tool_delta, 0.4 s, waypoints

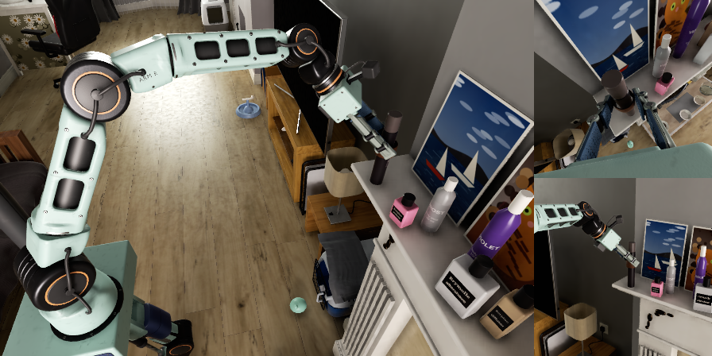R 246 437 564, 69 71 -14, -21 1 -98, 44. Camera 555, -2 69 72, 100 3 0

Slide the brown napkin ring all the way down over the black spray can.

R450500550500500500491
